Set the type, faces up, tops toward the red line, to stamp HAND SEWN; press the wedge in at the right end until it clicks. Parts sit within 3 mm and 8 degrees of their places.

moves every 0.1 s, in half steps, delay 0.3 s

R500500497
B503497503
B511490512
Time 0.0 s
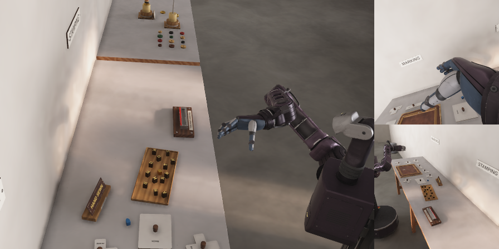C536 R552683484459539418409481537080t513490603i518589604m503590605r489590602l476588586e604698572

B523481524
B533473536
B540467543
B545463547
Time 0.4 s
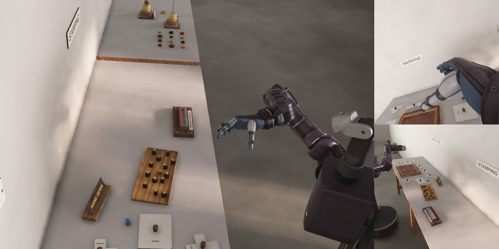C536 R550683484462539416408481533080t513490603i518589604m503590605r489590602l476588586e597698576

B546463548
B544465547
B538469541
B530475532
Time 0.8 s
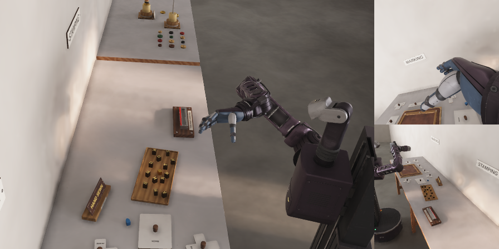C536 R535683492474539412404481520080t513490603i518589604m503590605r489590602l476588586e571698587

B519484520
B508493509
hold
hold
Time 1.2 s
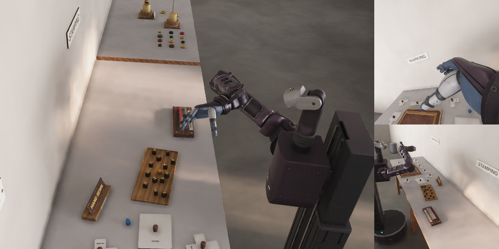C536 R524684495483539409402482510080t513490603i518589604m503590605r489590602l476588586e551698593

hold
hold
hold
hold
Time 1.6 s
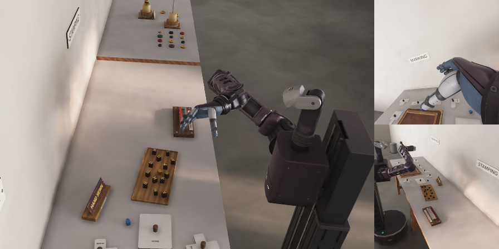C536 R525683494483539409402481510080t513490603i518589604m503590605r489590602l476588586e550698593

hold
hold
Ri499500500m500490501r500495501l500499500
Ri497500500m500463490r500472498l501485506
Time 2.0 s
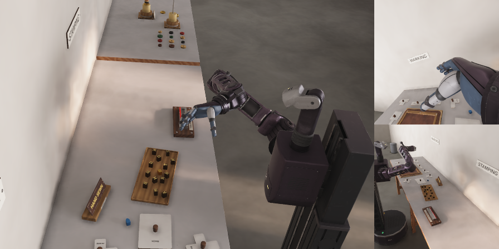C536 R525683495483539409402482510080t513490603i518589604m503590605r489590602l476588586e550698594

Ri496500500m501450470r501448478l504459500
Ri496500500m502461461r502452460l506447479
Rm502481469r501472457l504461462
Rl502483466
Rm500498494r501499492
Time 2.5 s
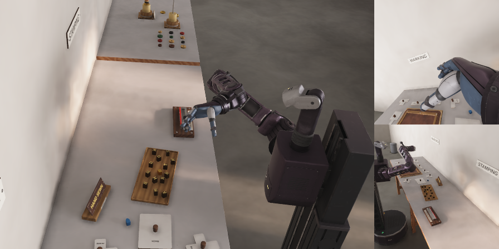C536 R525683495483539409402482510065t513490603i515589604m504546588r491550593l479561591e550698594

Rm500499496r500500498l500500494
Rm500500497r500500498l500500496
R503504496498498496500r500500498l500501497
R506512495495494487500r500500498e503504505
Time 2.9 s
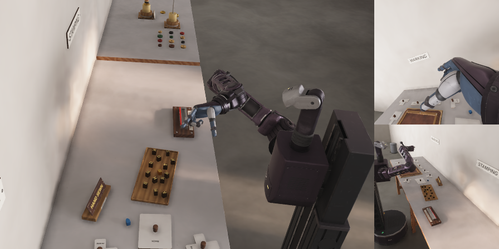C536 R525683495483539409402482510060t513489603i513588604m505537565r492534558l482532554e550698594

R512522492492490475500e505502511
R517528489487488466500e507504514
R521532489482486455500e508508516
R527534491477482442500e510510520
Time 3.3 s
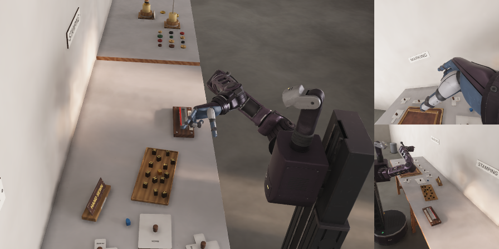C536 R525685494489538408401488508060t513489603i513588604m505537563r492534556l482533550e551699595

R529532492472482431500e512510523
R531524495464486422500e513514525
R529514499456488410500e516516528
R519504506451492399500e518518531
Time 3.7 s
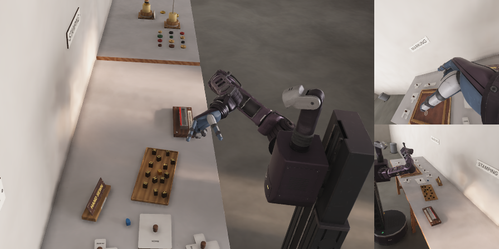C536 R531691492511523403403525495060t513489603i513588604m505537563r491534556l482533550e553701599

R503490514444498391500e521518532
R483480524438504383500e522520534
R461478538433512377500e524522533
R433482554427520371500e526524534
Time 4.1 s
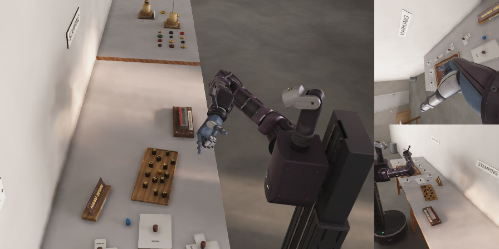C536 R536692493519478404441575471060t513489603i513588604m505537563r491534556l482533550e557704605

R409494569425528370500
R392514587421536372500
R382542608417544374500e533526533
R384574625417550378500e532530531
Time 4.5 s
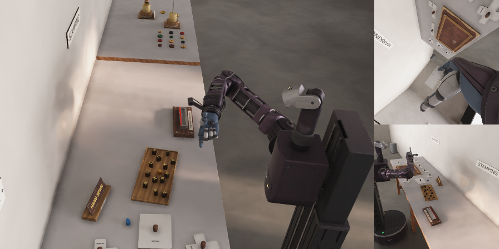C536 R523687504467438429509573432060t513489603i513588604m505537563r491534556l482533550e562708612

R396604634420558384500
R418630643423566389500
R449650643428570395500
R482656635436572405500e534516523
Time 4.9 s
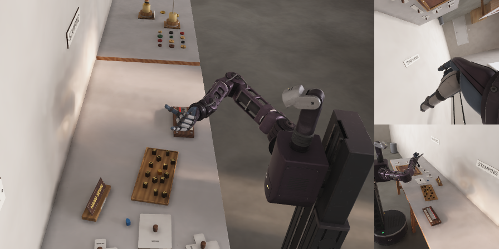C536 R497699530405473483517502402060t513489603i513588604m505537563r491534556l482533550e569713618

R511654622445572414500e532508519
R535644608452570424500e528510515
R553630590461564432500e524512512
R563614575469560439500e522512511
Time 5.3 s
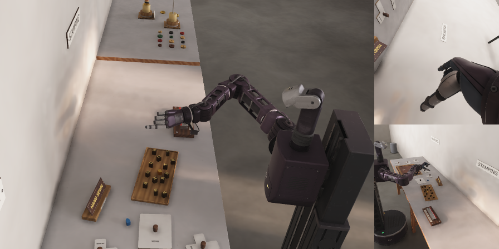C536 R488734562417548527453462420060t513489603i513588604m505537563r491534556l482533550e576717623

R566592558477552447500e518506509
R560570543483542457500
R549550531488532468500
R537534519494522479500
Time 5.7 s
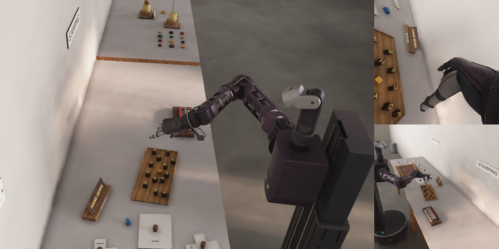C536 R501762581465587535410479462060t513489603i513588604m505537563r491534556l482533550e581720626

R522518507498512487500
R509506500
hold
hold
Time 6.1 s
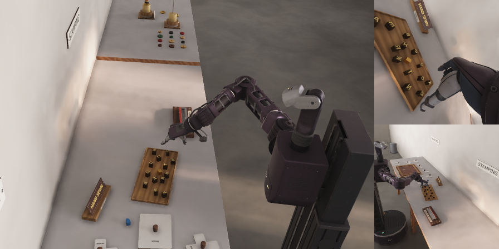C536 R511772587492594532401497484060t513489603i513588604m505537563r491534556l482533550e583721627

hold
hold
hold
R500498496
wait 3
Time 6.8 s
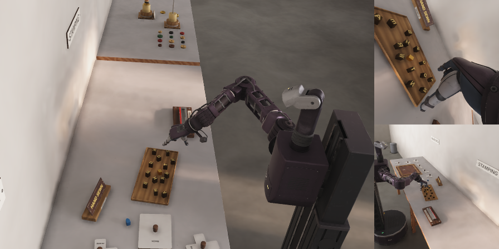C536 R512773587493594533401498484060t513489603i513588604m505537563r491534556l482533550e583721627

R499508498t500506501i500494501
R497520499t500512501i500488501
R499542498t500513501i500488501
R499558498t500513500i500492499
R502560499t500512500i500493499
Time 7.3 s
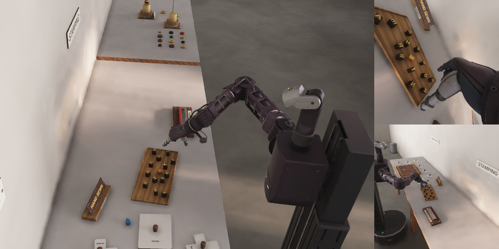C536 R511775587493594533401498484052t513495604i513581606m505537563r491534556l482533550e582722626

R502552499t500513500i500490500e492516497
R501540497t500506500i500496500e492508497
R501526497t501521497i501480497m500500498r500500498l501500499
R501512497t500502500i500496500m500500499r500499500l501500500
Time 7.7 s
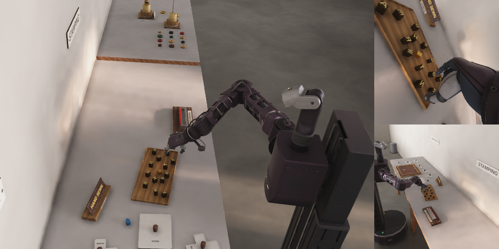C536 R511787587493594533401499484030t513510605i513570605m505537563r491534556l482533550e580726626

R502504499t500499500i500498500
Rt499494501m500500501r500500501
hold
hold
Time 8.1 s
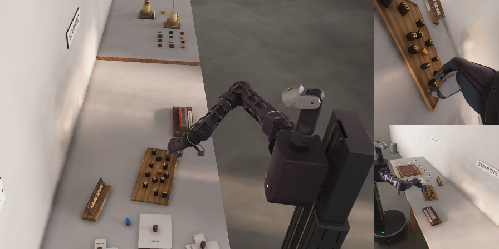C536 R511790587493594533401498484017t513519604i513560605m505537561r492533555l482533550e579727625

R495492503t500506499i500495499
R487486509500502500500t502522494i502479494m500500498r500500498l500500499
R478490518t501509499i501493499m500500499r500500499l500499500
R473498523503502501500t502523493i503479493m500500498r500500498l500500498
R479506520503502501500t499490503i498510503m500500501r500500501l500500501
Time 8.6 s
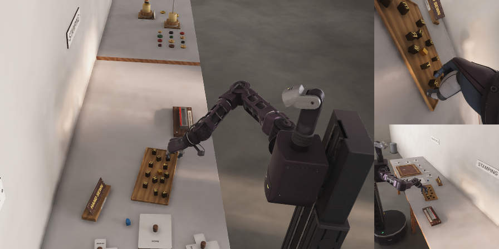C536 R511790588493594533401498484017t512519604i513560605m505537562r492534556l482533550e579726625

R489510510i498510503
hold
R501502497m500500501
hold
